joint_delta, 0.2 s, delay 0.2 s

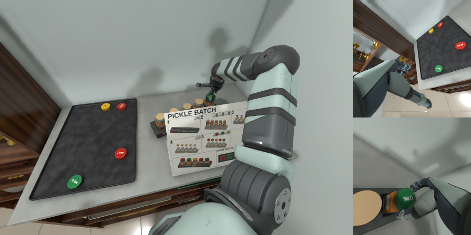R joints 142 50 -5 84 36 1 -9, 477 -604 119, -1 1 -100, 54 -84 -1, 67, tips 13 -1 104, 20 79 105, 6 78 105, -8 34 53. L joints 170 54 55 137 73 -17 -11, 378 228 322, 0 0 -100, -100 0 0, 81, tips 13 10 103, 18 -89 104, 3 -89 105, -11 -90 102. Torso joints 709. Base. Head -39 49. Camera 113 -50 640, 51 -41 -75, -63 -78 0

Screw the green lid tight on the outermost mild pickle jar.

R584586367441202307056499t500501500i500500500m500499500r500500502 L498499499499499501499500 B500500500 E500500
